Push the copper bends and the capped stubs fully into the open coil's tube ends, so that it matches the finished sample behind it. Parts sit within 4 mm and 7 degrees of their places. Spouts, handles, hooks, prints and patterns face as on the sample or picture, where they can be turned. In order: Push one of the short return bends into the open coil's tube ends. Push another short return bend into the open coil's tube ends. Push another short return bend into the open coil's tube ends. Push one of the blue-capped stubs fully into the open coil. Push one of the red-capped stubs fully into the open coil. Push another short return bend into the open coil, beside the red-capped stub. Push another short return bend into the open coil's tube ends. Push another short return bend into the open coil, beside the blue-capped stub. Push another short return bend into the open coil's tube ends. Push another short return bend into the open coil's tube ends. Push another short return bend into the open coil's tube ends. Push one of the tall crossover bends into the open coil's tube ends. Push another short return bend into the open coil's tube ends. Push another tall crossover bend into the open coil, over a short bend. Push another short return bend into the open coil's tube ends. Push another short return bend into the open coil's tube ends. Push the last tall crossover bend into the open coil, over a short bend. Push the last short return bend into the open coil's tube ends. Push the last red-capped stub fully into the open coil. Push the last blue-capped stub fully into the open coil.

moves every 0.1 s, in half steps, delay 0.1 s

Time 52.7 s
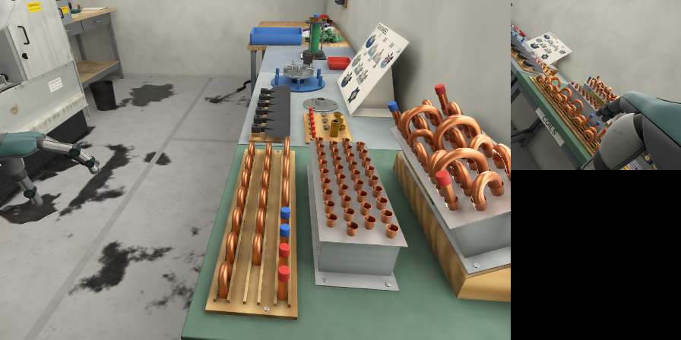C532 R417578365544588517585453523096t515488623i521606624m504606625e431481365

hold
Rm500498500
Ri498500500m500481499
Ri496500500m500456485
Ri495500500m501444462
Rm502457456
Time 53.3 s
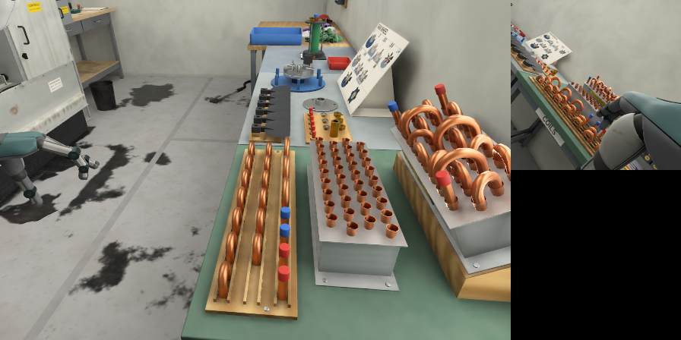C532 R417578365544588517585453523087t515488623i519605624m504574618e431481365

Ri498500500m502481467
Rm501495486
Rm501498493
Rm500500495
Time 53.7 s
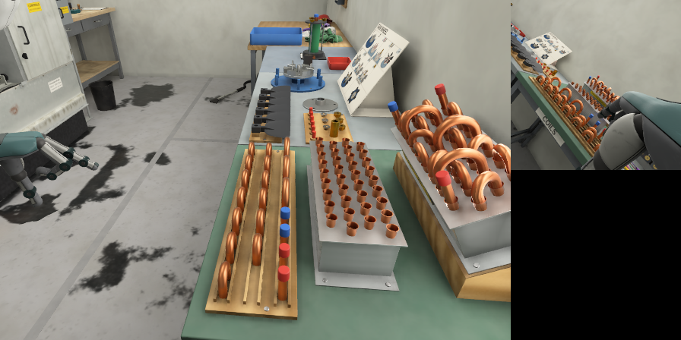C532 R417578365544588517585453523072t515488623i516605624m506544579e431481365

B504500502
B514500507
B528500515
B540501522
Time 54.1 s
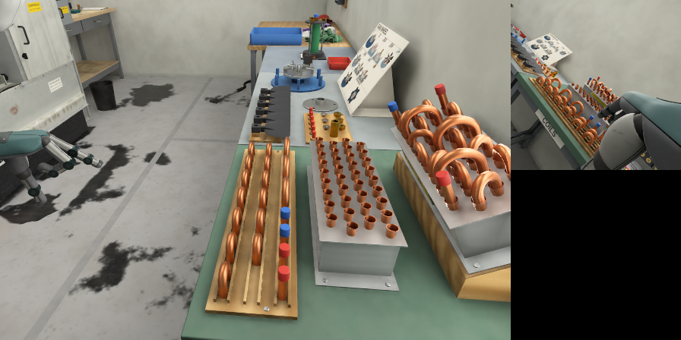C532 R420577367544588518585453524072t515488623i516605624m506544574e433482366

B550501528
B557502530
B561502532
B561502531
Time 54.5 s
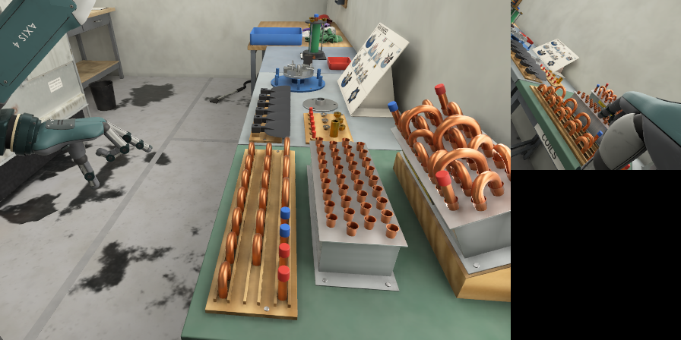C532 R439577381542588521583453532072t515488623i516605624m506544574e450482380

B557501529
B551501527
B542501523
B531501516
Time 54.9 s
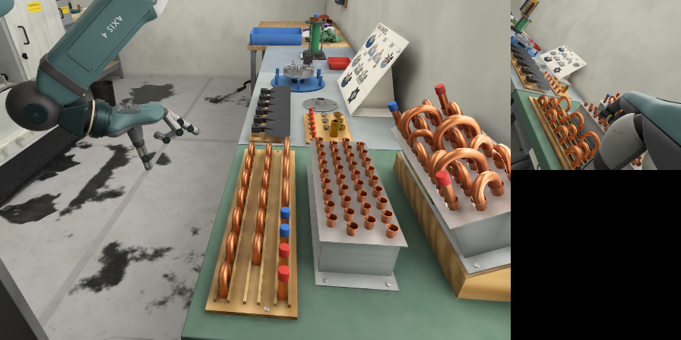C532 R458578398540588525580454539072t515488623i516605624m506544574e469481398

B517500508
hold
hold
hold
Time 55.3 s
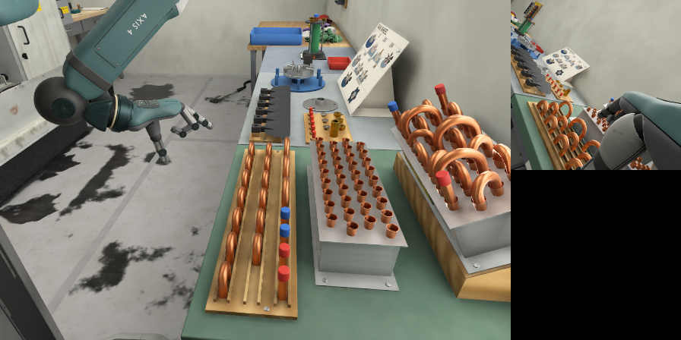C532 R462578402539588525579454540072t515488623i516605624m506544574e476481405

hold
hold
R500498500
Re502498501
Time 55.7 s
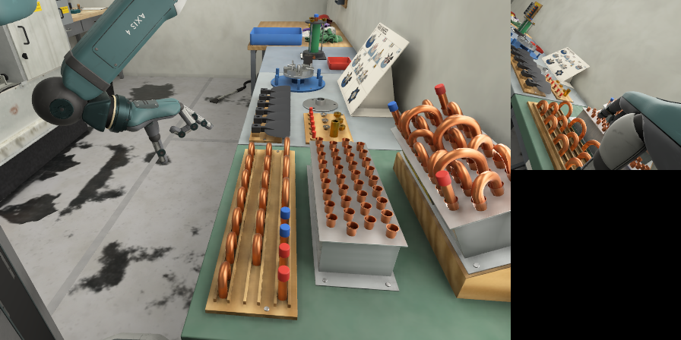C532 R462578402539588526579453540072t515488623i516605624m506544574e476481405

R500500500e504500502
Re503500503
R504500502e503500503
Re504500502
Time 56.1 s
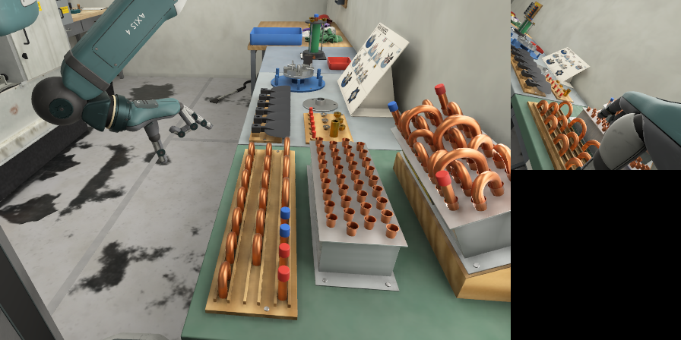C532 R462577402539588525579454540072t515488623i516605624m506544574e476482405

hold
hold
hold
R500502500499500502500
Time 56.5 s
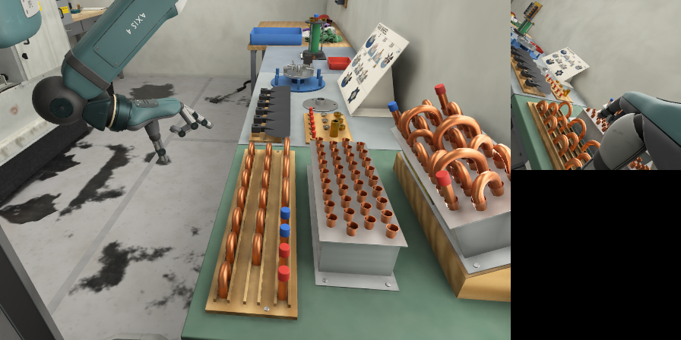C532 R463577402539588525579453540072t515488623i516605624m506544574e476482405

hold
Rt500505501i499495501
R503500499t500512501i499489501
R508500501t500513501i500488501
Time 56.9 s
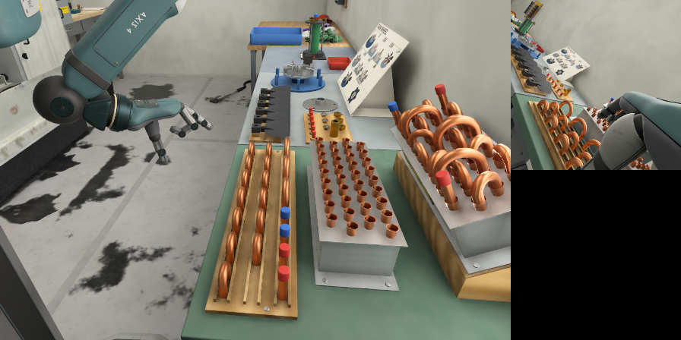C532 R462578402538589525579454541068t515490624i515602625m506544574e476481405

R524500504497502503500t500512499i500487495
R541500506495504507500t500511493i500487488
R554498506493506510500t500513485i501487483
R561494504493508512500t500511484i501490487
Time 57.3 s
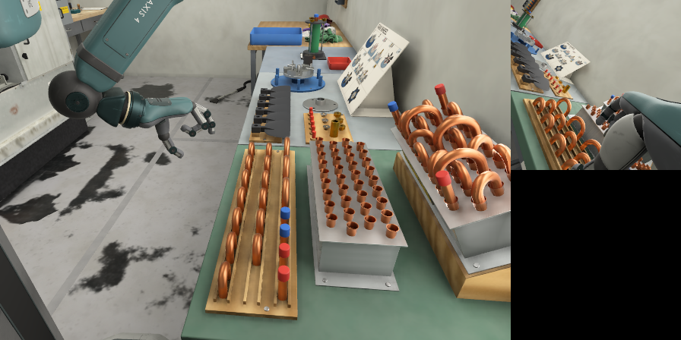C532 R469578403536591522582458540041t515507621i515583617m506544574e477475404

R565488501493508512500t501510488i501490493
R564482499493508512500t501511494i501490498
R562476496492508514500t501509498i500495500
R561472493492508514500t500504499i500495500
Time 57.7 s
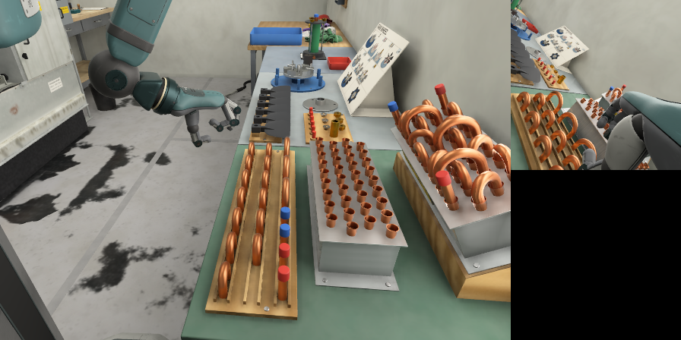C532 R483575404529595515587468537021t516521607i517570607m506544574e478457398

R557468489493508512500i500497500
R554464486493508512500t500499500
R550458484493508512500t501502500i500499500
R547454481493508512500t500501500
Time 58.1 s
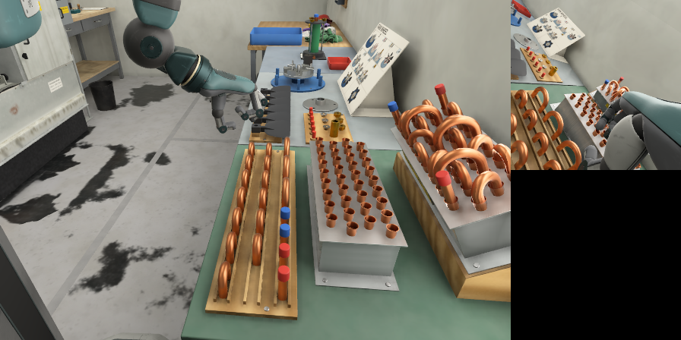C532 R495568401520598508592479533017t517523606i517567608m506544574e475438391

R542450479492508514500t500502499i500496499m500500499
R537446474494508515500t500502500i500499500m500500501
R533440473495508513500t500503499i500497499m500500499
R530438471495506513500t501501501i500502501m500500501
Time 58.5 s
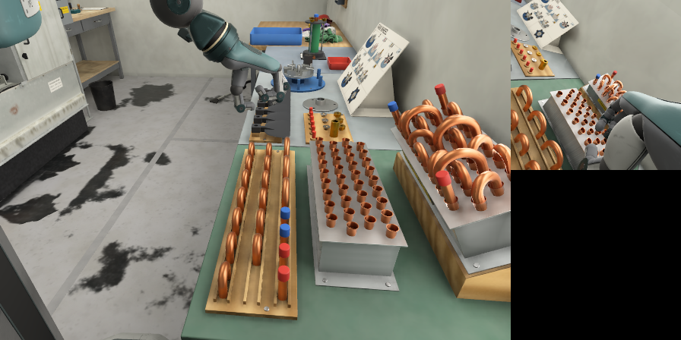C532 R503557396510599503595490528014t517526606i517565607m506544574e467421383

R522436468495506513500
R516434468495508513500t500500501
R511440470496506514500
R506448474497506512500
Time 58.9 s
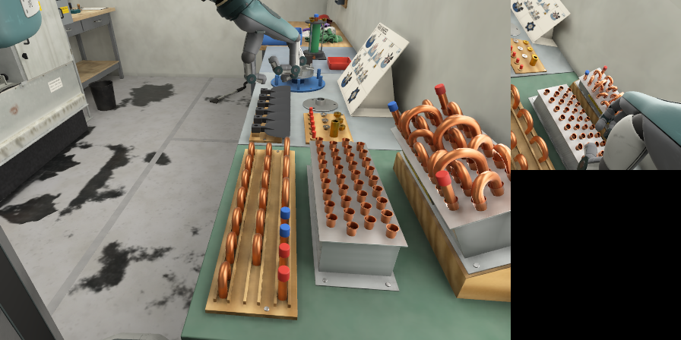C532 R507543390501600499597500523014t517527607i518567608m506544574e455407375

R505466483
R504482491498502504500
hold
hold
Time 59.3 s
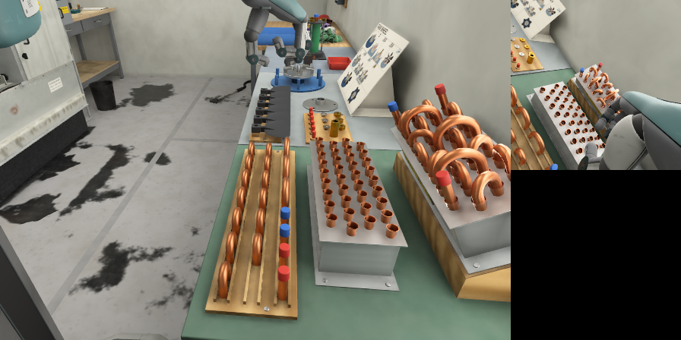C532 R508536387496600497598505521014t517527607i518567608m506544574e448402372

hold
hold
R500504500
R500514500e498514499
R500528500e496530498
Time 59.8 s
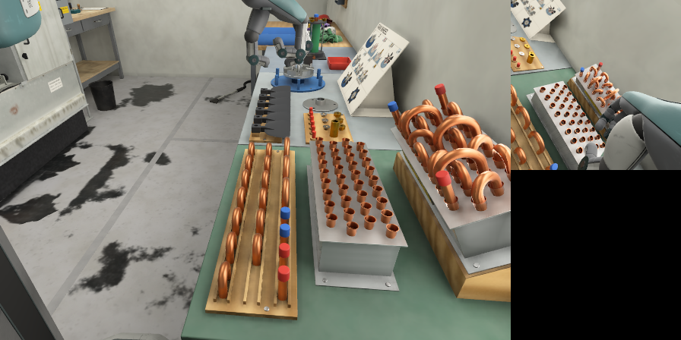C532 R508537387496600497598505521014t517527607i518567608m506544574e448402372

R498542499e500542500
R500550500e508548501
R500550500e508546501
R500542500e502542501
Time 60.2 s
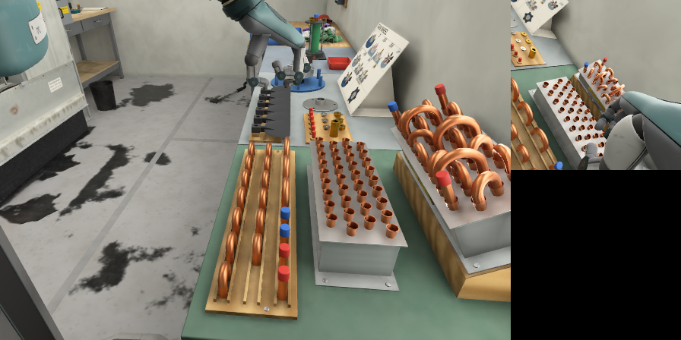C532 R508547387495600497598505521014t517527607i518567608m506544574e448410372

R500540500e500540500
R500538500e498540499
R500540500e500540500
R500540500e500540500
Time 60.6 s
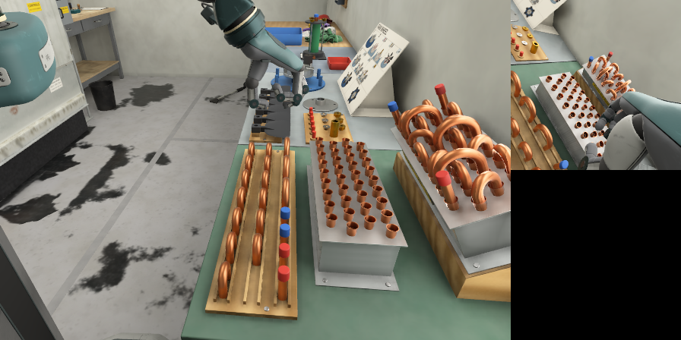C532 R508556387496600497598505521014t517527607i518567608m506544574e449419372

R500538500e498538499
R500532500e492536499
R500520500e488524497
hold
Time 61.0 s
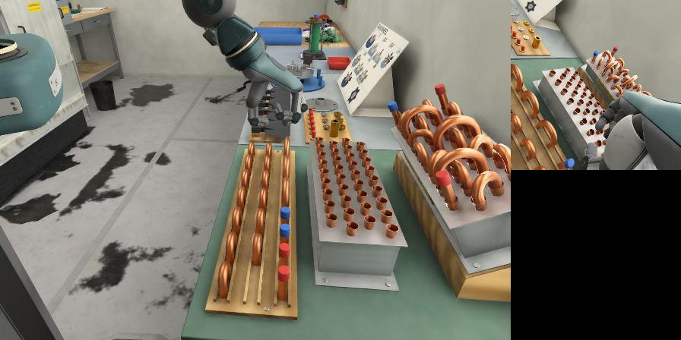C532 R508564387495600497598505521014t517527607i518567608m506544574e448428372

hold
R500500500
hold
hold
